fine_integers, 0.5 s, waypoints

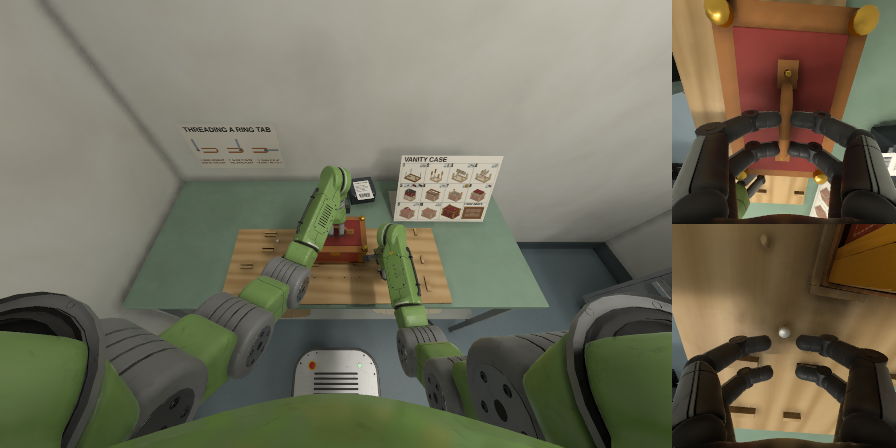R 459 -193 36, 2 -9 -100, 98 19 0, 24, tips 19 -20 131, 18 20 131, -18 20 131, -18 -20 130. L 561 1 162, -1 -1 -100, 100 4 -1, 6, tips 19 12 129, 18 -10 129, -18 -11 130, -18 11 130. Base. Head 0 56. Camera 104 -1 877, 56 0 -83, 0 -100 0
45947,-19300,3577,19559,23678,-863,2362,1867,-1977,13073,1842,1985,13052,-1842,1977,13054,-1842,-2009,13049,56142,58,16151,-21736,-22641,217,579,1907,1213,12937,1842,-966,12947,-1842,-1094,12980,-1842,1112,12998,0,0,0,8,9775

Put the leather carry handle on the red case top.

45992,-19355,3568,19659,23584,-856,2362,1865,-1955,13091,1842,1999,13099,-1842,1991,13101,-1842,-2025,13095,56144,59,16017,-21724,-22642,237,1839,1913,2034,12973,1842,-1864,13018,-1842,-1857,13032,-1842,1887,13053,35,41,4,34,9776
